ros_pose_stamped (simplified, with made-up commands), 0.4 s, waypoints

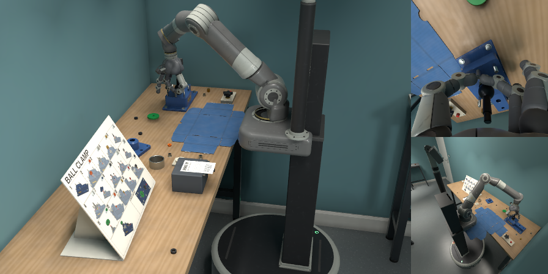R 544 -269 83, -7 -4 -100, 86 -51 -4, 4, tips 0 -16 159, 30 95 176, 0 11 161, -30 95 176. Base. Camera -110 1823 953, 21 -87 -45, -97 -23 -1
pose: {position: {x: 0.5436, y: -0.2694, z: 0.0828}, orientation: {x: 0.869, y: 0.494, z: -0.041, w: 0.002}}
gripper: {position: 0.0039}
thumb: {thumb_x: 0.0000, thumb_y: -0.0164, thumb_z: 0.1587}
index: {index_x: 0.0303, index_y: 0.0948, index_z: 0.1762}
middle: {middle_x: 0.0000, middle_y: 0.0107, middle_z: 0.1606}
ring: {ring_x: -0.0303, ring_y: 0.0946, ring_z: 0.1765}
base: {forward: 0.0000, left: 0.0000, turn_left: 0.000}

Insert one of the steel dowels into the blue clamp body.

pose: {position: {x: 0.5439, y: -0.2696, z: 0.0620}, orientation: {x: 0.868, y: 0.494, z: -0.041, w: 0.001}}
gripper: {position: 0.0000}
thumb: {thumb_x: 0.0000, thumb_y: 0.0041, thumb_z: 0.1452}
index: {index_x: 0.0303, index_y: 0.0947, index_z: 0.1763}
middle: {middle_x: 0.0000, middle_y: -0.0197, middle_z: 0.1374}
ring: {ring_x: -0.0303, ring_y: 0.0945, ring_z: 0.1766}
